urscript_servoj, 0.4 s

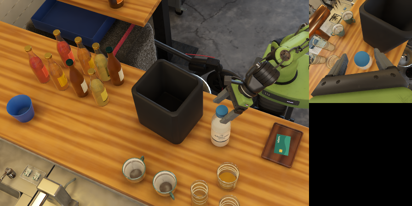R joints -44 30 -76 79 -15 54 -132, 496 -110 226, 40 -52 -76, -79 -61 0, 78. Torso joints 374. Camera 1256 146 1526, -45 -32 -84, -45 89 -10
servoj([-0.7727, 0.5262, -1.3244, 1.3809, -0.2583, 0.9461, -2.3111])
rq_move(43)
set_torso([0.374])

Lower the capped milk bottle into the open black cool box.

servoj([-0.8050, 0.5370, -1.3473, 1.4400, -0.2444, 0.8918, -2.3153])
rq_move(17)
